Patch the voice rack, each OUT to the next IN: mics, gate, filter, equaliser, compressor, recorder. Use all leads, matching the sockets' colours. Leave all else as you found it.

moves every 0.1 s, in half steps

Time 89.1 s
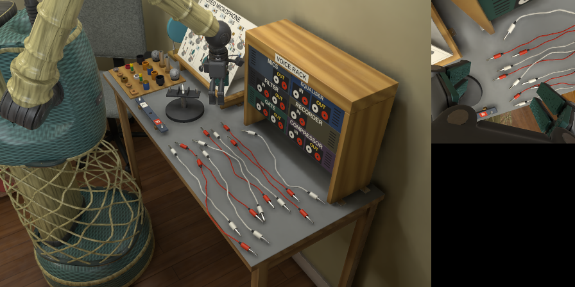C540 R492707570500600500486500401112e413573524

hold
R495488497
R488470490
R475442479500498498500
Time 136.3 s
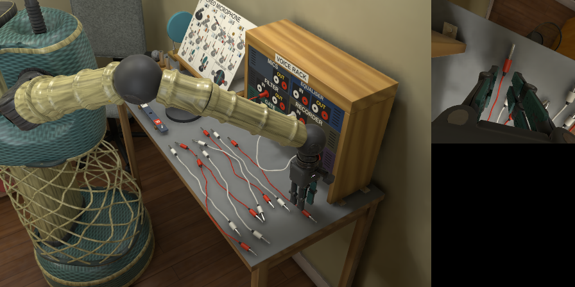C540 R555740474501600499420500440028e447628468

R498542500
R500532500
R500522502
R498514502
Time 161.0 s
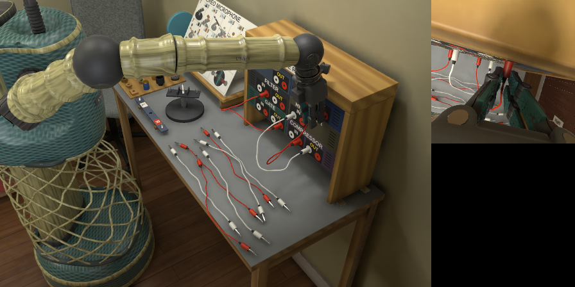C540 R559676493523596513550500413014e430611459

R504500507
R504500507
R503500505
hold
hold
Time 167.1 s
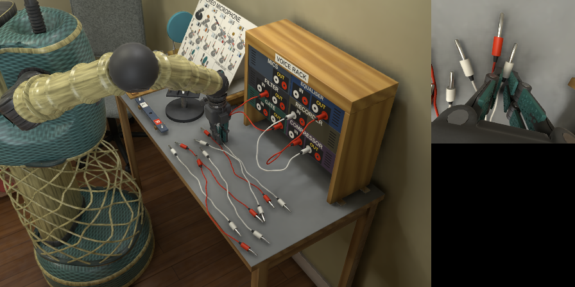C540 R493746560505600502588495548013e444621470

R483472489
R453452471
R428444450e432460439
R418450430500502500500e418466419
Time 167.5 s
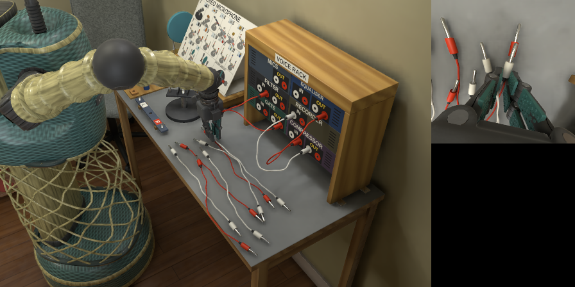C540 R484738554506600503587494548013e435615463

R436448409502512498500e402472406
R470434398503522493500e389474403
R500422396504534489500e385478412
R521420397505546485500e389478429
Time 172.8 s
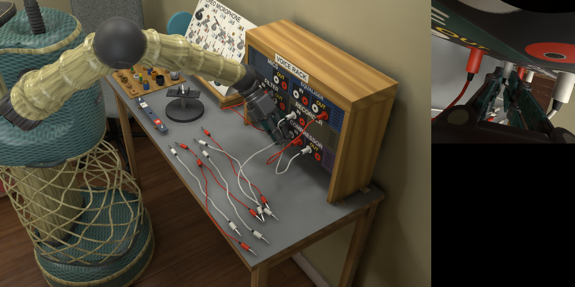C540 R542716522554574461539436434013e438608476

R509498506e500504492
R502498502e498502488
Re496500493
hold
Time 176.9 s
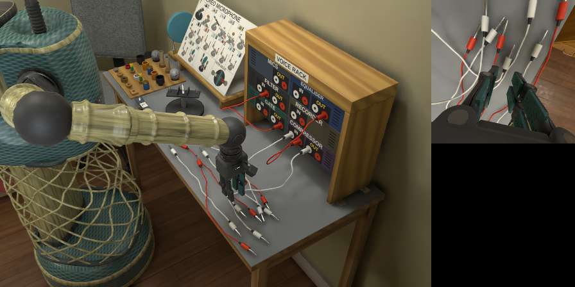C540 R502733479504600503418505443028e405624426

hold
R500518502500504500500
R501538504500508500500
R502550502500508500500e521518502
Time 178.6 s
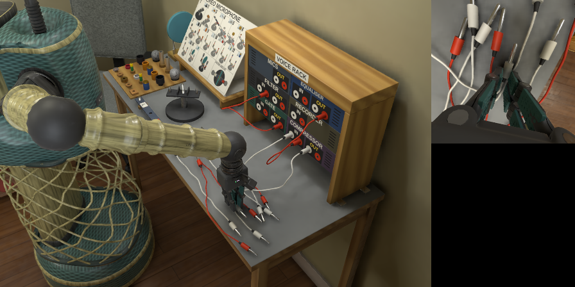C540 R503746479504600503415505447013e410628427

R492460500500498500500
R484430499500496500500e463478489
R469404500500484500500e443474479
R453390498498466502500e427476473
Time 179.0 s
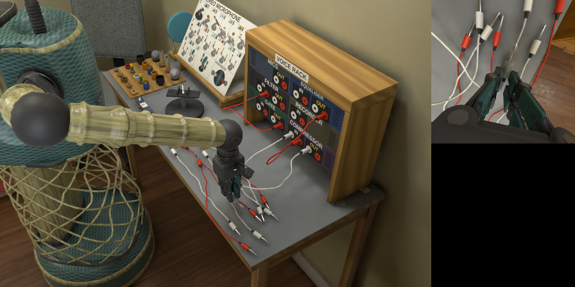C540 R500735479505600503417505445013e402623425

R441386502498448502500e422482471
R440386508499434504500e429488474
R464392524499428504500e461484492
R504404548497428505500e512476520
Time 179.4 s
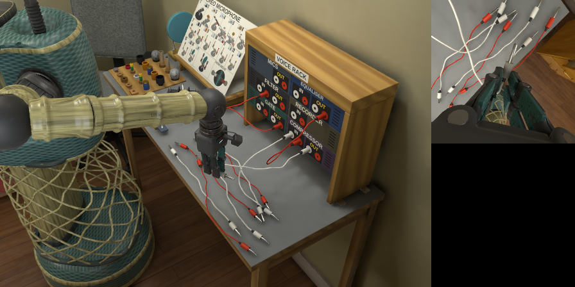C540 R488708481502600504451504413013e388620420

R541416567497426505500e552472542
R562430573497426505500e572474552
R576446570498426502500e584484558
R589464565500426500500e593494562
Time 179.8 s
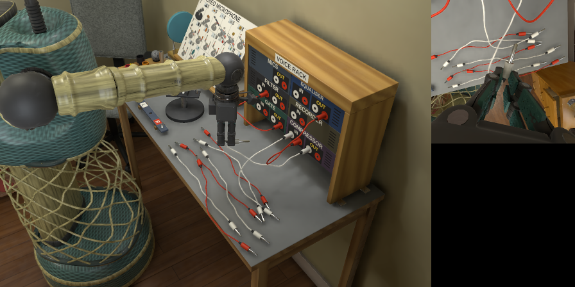C540 R500692495498600501504501400013e402614430

R603486562500432500500e600506565
R611504562498440498500e602516568
R604516558498454498500e594522568
R593520552500474498500e581522565
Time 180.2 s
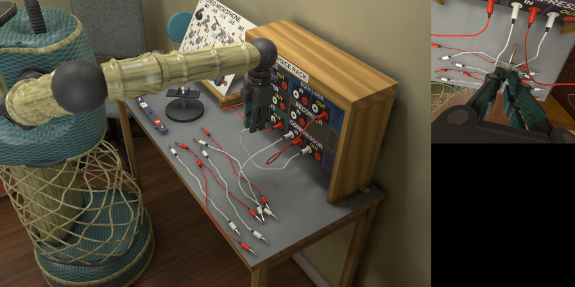C540 R519691506497600499544500410013e423617445

R570518540499488496500e560518551
R545512527e535510531
R521506514502500498500
hold
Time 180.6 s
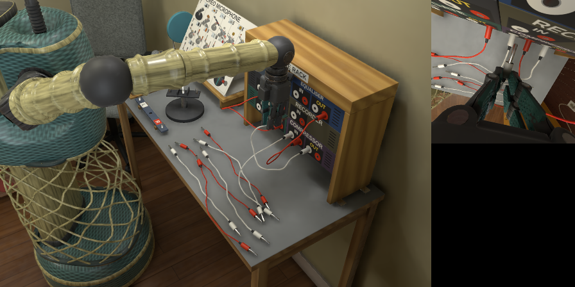C540 R533694514498600499552500415013e432620453

hold
hold
hold
R505500505
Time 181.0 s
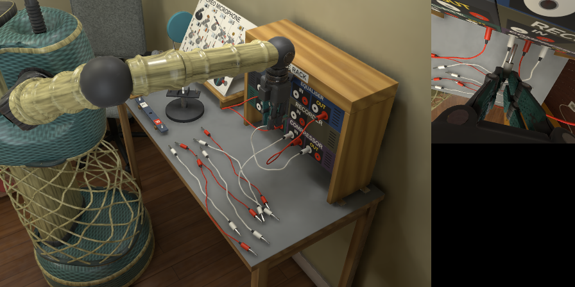C540 R533694514498600499552500414013e432620453

R512498510
R513498512500500498500
R512500510
R512504510
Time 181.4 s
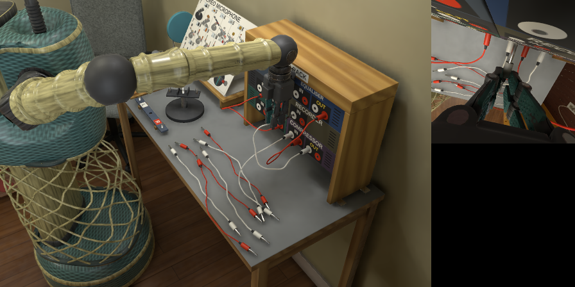C540 R536694516499600499552500414013e434620456

R512508510
R512506510
R512498508
R509496506
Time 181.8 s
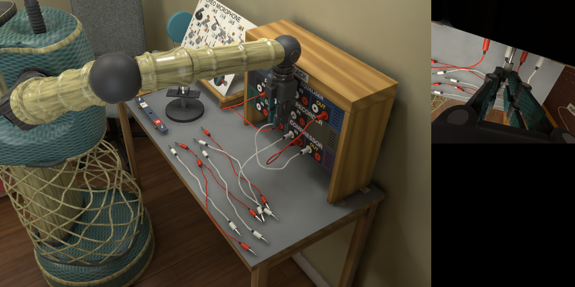C540 R539695518499600499552500414014e436621458

hold
hold
hold
R502500502508500488500
R507504505513500477500
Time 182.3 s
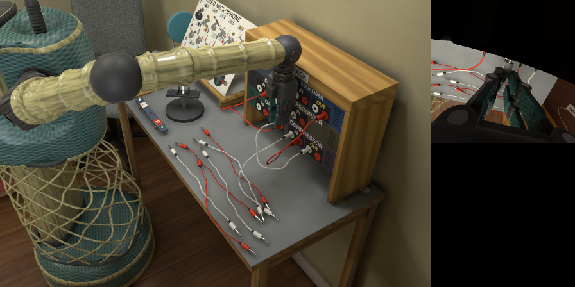C540 R539695518502600500552500414014e436621457

R509504504518500470500
R514504507520500467500e463518442
R521504512517502472500
R528502517514502479500
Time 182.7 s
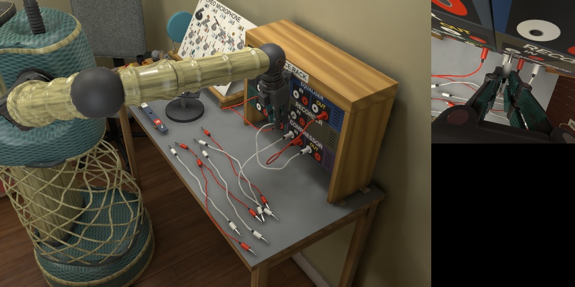C540 R539696518520597512552500414014e429623447

R535500521
R526500517
R523500513
R523500513
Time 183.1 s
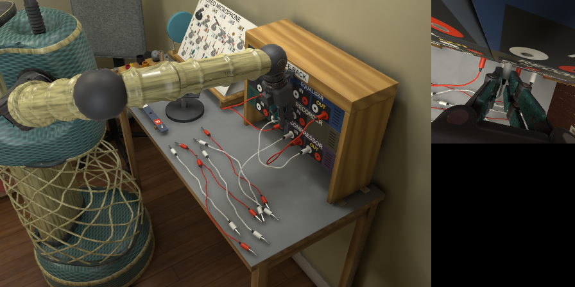C540 R543696520524596514551500414014e430624447

hold
hold
R509500506
R504500501
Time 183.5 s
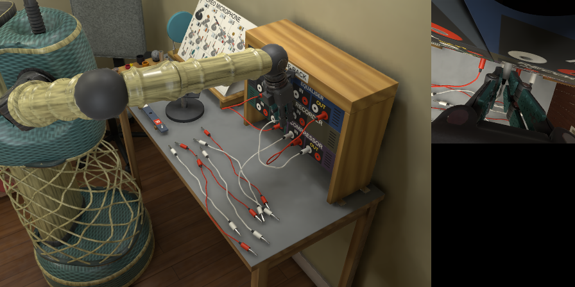C540 R543696521524596515552500414013e430624448

R502500502
hold
hold
R503500503500500498510
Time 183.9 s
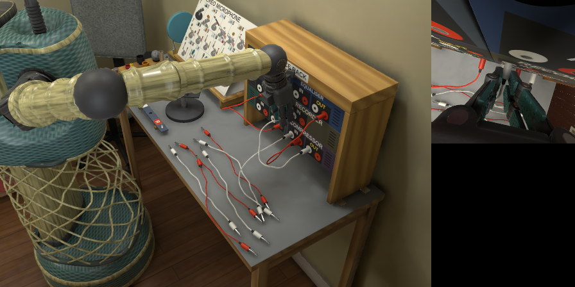C540 R543696521525596515551500414013e430624447

R500498502500500500508
R498492498
R491482494
R472464485e473488479
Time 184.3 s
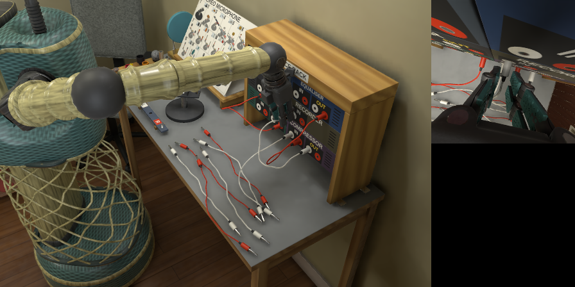C540 R542694520524596515551500414022e429623447

R453454473498504500506e457482468
R431474455497524505500e441472463
R421506445498548509500e436468467
R429528445496564511500e449468482
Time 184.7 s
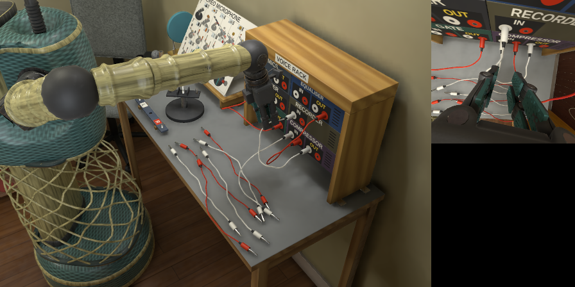C540 R529690511524597509535500406028e417617439

R442538449497572513500e467470497
R451544453499576515500e480474504
R456546454499576515500e489480506
R462552457501576516500e497488507
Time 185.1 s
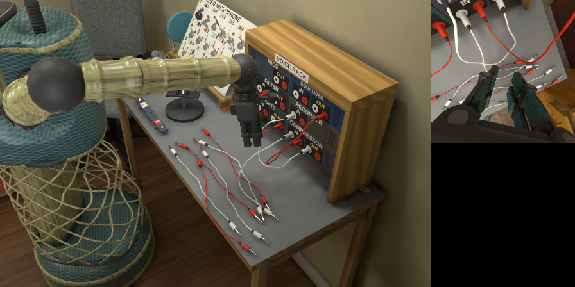C540 R517700499515599496474500404028e411612439

R469560462505576513500e503496505
R477568468507576513500e509504506
R484576473506574511500e517512505
R492590479506562509500e527524502
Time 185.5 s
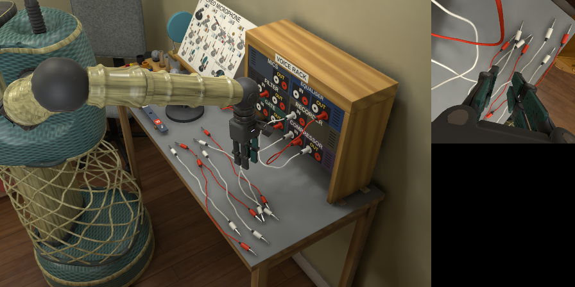C540 R512714493505600496431500428028e413613440

R495600485506548507500e531530502
R498584492503528503500e527528500
R500556498
R498526502
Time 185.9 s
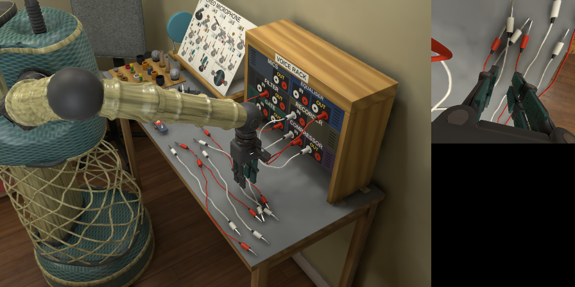C540 R512732491500600498416499446028e419618440

R498506502
hold
hold
R502512500500500500488
R504526499
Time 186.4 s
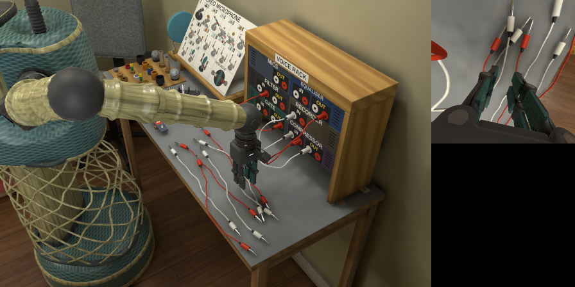C540 R512733491501600498416499446028e419619440

R506540499
R504544499e516524499
R502540500
R500534500
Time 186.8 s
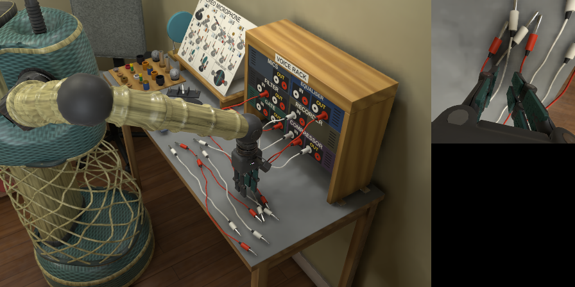C540 R513742490500600498416499446023e423623441

R500522500
R500514500
hold
hold
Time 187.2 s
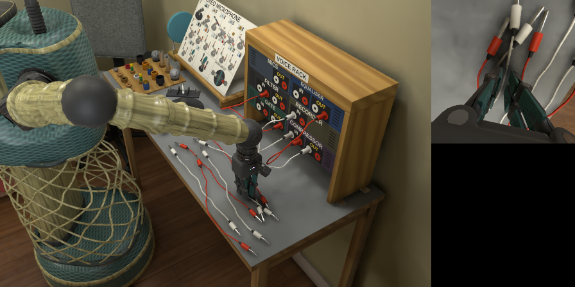C540 R513746490501600498416499446016e425625441

R498500502
hold
hold
hold
R500498500500500500484
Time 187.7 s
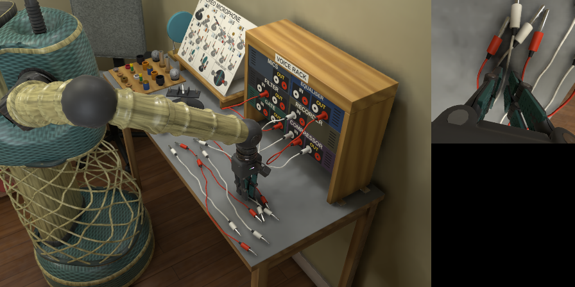C540 R513746490501600498416499446016e425624441

hold
hold
hold
R502496500
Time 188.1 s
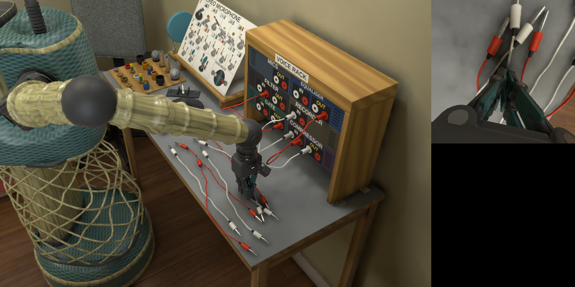C540 R513746490501600498416499446003e424624441

R503488497
R508480490
R517478482
R525484474e498510490
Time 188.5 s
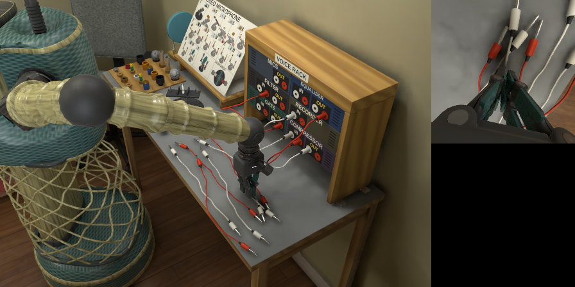C540 R515743488501600498416500446003e424624441

R530492469
R530500469
R531500471
R527498474
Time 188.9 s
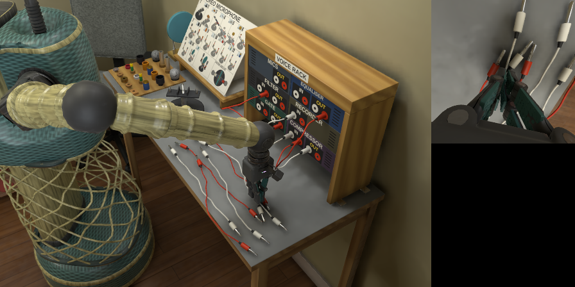C540 R522742481500600498416499446003e425627440

R520498479
R512500487
hold
R500498500500500500525
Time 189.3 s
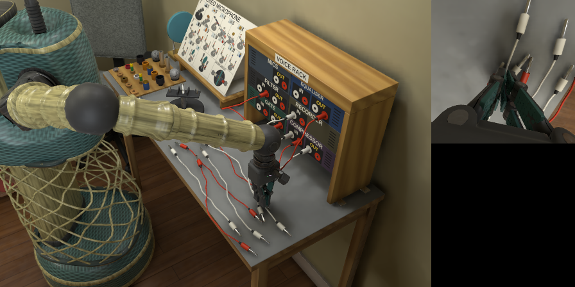C540 R525742478501600498416499446003e426628440

R500498502
hold
hold
R500492500
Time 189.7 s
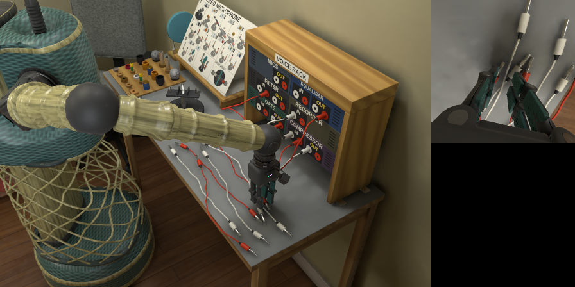C540 R525742478501600498416499446028e426628440

R500476498e491496494
R510464488500496500500
R524464470500490500500
R537474453500484500500
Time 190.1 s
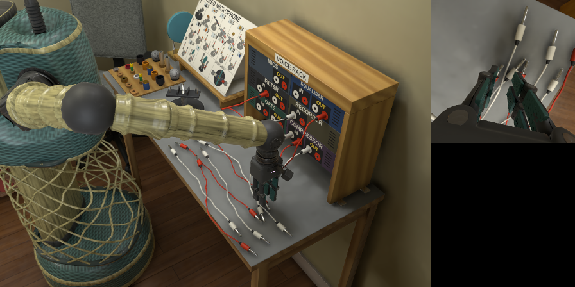C540 R527735475501600498418500443028e424628439

R544486446500478500500
R540494449500480500500e510530492
R531498461500486498500
R517500476
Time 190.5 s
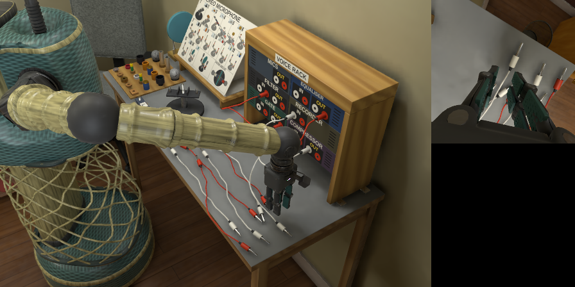C540 R536734464501600499427500432028e426633438

R508498490
hold
hold
hold
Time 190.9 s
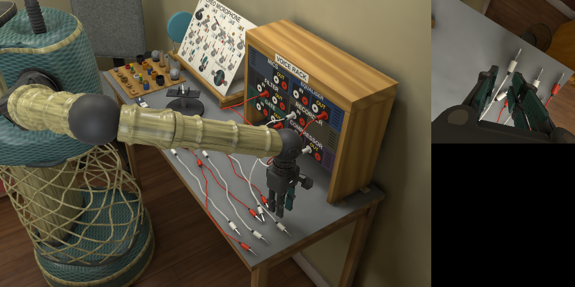C540 R537734463501600498427500432028e427633438

R498500500500508500500
R496500499500514502500
R489500494500514502500
R484502491500510500500
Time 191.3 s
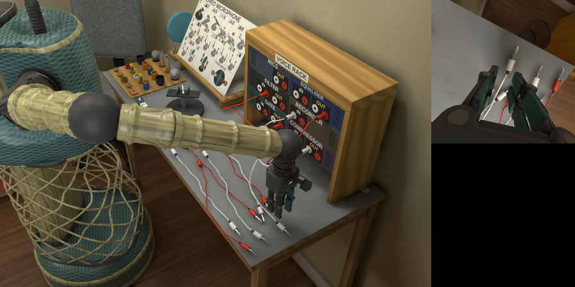C540 R536734462500600499422500438028e426633438

hold
R496500499
hold
hold
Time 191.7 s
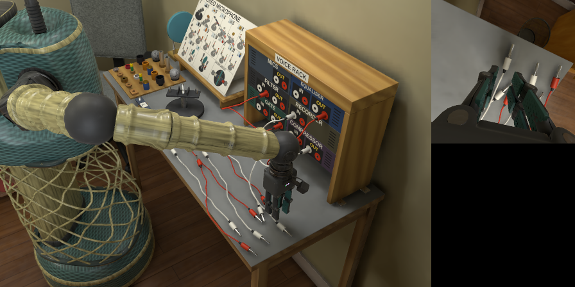C540 R534734461501600499421500439028e425632437

R503518495
R508536490500502500500
R510544490e514526499
R507540494e512524498
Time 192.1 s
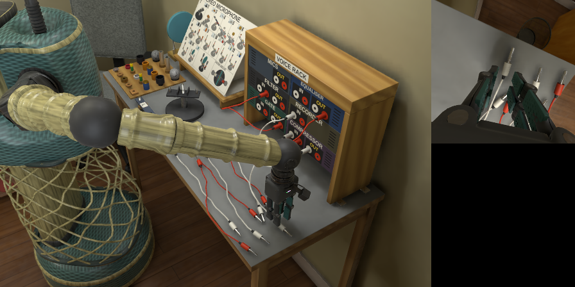C540 R536740460501600499420500440028e427636437

R502532498e508518498
R498522502e504510499
R494512509
R489504515
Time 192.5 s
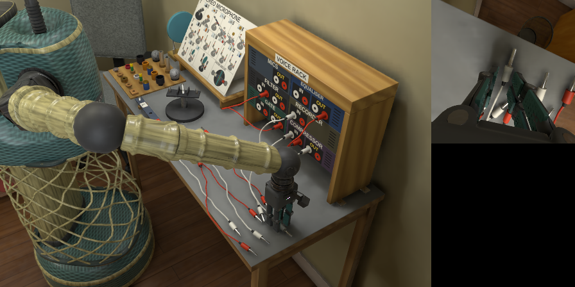C540 R535746460501600499420500440028e429638437

R492502512
R497506505
R500506500
hold
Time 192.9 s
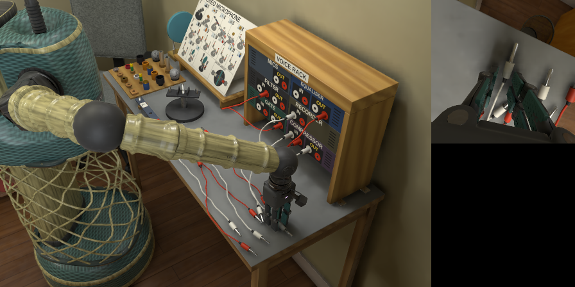C540 R535747461501600499420500440028e429638437

hold
R500502502498500500472
hold
hold
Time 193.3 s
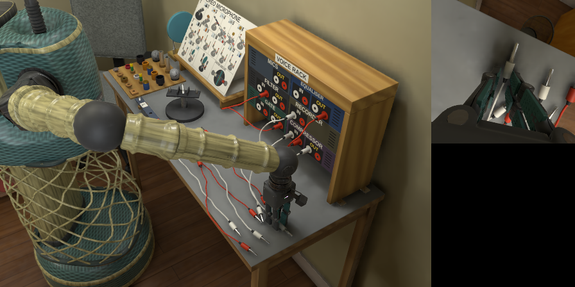C540 R535747461501600498420500440021e429638437

hold
hold
hold
R498494500
R498484500
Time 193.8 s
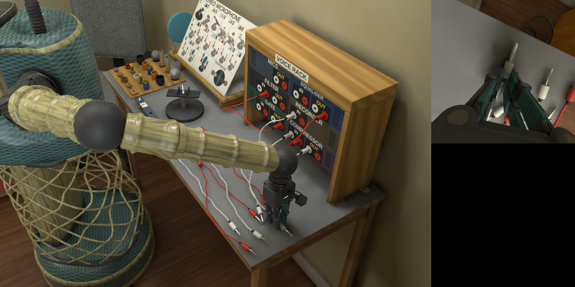C540 R534746461501600498420499440013e429637437

R486462503
R465440507e459466480
R435428514500496500500e436456469
R409432523500490500500e418450462
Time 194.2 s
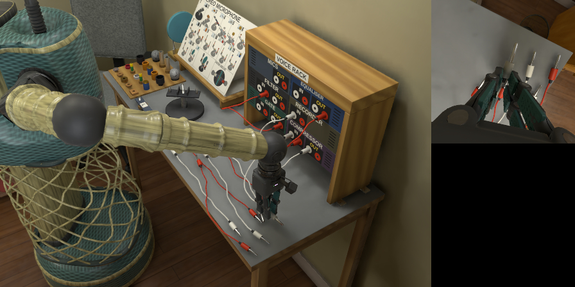C540 R524734463502600498421500438013e420631433

R398438540500484502500e417452464
R402442558500476502500e430458476
R412446576500470502500e444464487
R423450588500466502500e460468496
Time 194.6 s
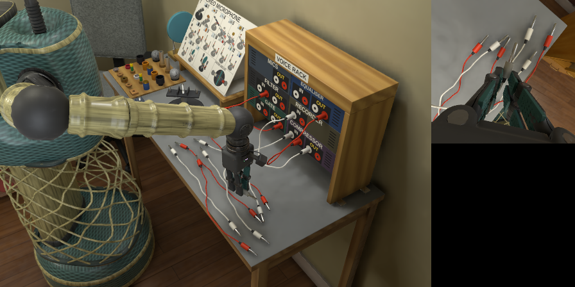C540 R504722476502600498434500425013e404621427

R428450593501464504500e472470502
R432452596501462504500e479472507
R435452598502462502500e484472512
R437452597502462502500e486470513
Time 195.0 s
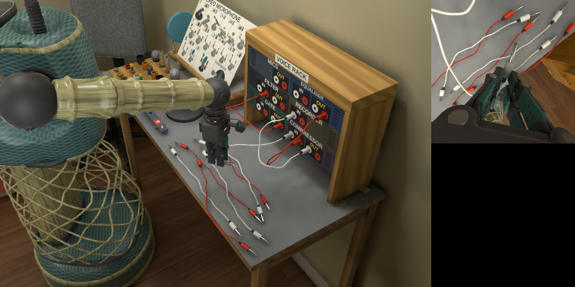C540 R489712496502600499457500409013e399614429

R437450597500462502500e493472516
R437452597500462502500e496472519
R441450598500462502500e501470524
R449444597502462502500e504470530
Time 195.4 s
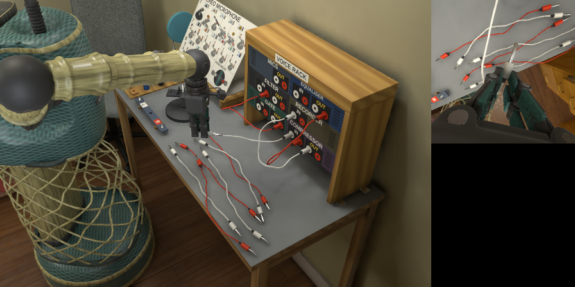C540 R476701517503600499484499401013e397607433

R484438571503462503500e512478526
R540434526500462502500e522496518
R585440484500462502500e532514507
R602456452502464502500e533526499
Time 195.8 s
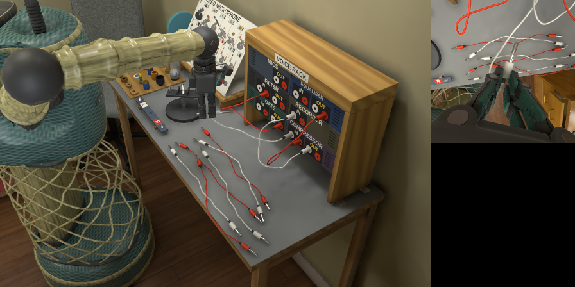C540 R486688520501600500512500401013e401606437

R609464436502464500500e534530497
R610468432500462498500e537530502
R612470431498464498500e543526509
R615470433498468498500e546524517
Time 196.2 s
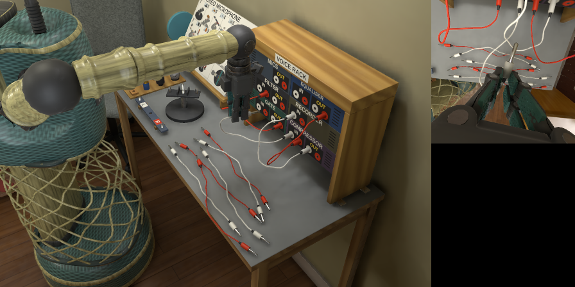C540 R507681507500600501535501406013e409612437

R615468437500472498500e552520524
R615470443500478498500e558520533
R612478458498486498500e565516546
R606486478498492498500e566516553
